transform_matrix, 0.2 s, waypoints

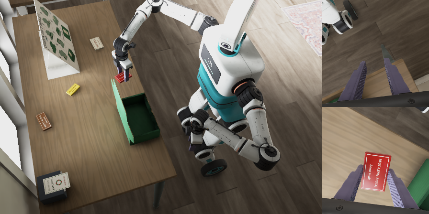R 525 -254 97, 0 -1 -100, -33 94 -1, 54. L 329 289 152, 0 0 -100, 34 94 0, 40. Base. Camera 754 818 1514, -22 -48 -85, -94 33 6
right matrix: -0.943 -0.332 -0.003 0.525 -0.332 0.943 -0.009 -0.254 0.006 -0.008 -1.000 0.097; gripper: 0.054
left matrix: -0.939 0.344 0.005 0.329 0.344 0.939 -0.001 0.289 -0.005 0.001 -1.000 0.152; gripper: 0.040
base: 0.000 0.000 0.000

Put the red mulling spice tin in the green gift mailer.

right matrix: -0.962 -0.273 0.001 0.529 -0.273 0.962 -0.001 -0.193 0.000 -0.002 -1.000 0.107; gripper: 0.038
left matrix: -0.939 0.344 0.004 0.329 0.344 0.939 -0.002 0.290 -0.005 0.000 -1.000 0.152
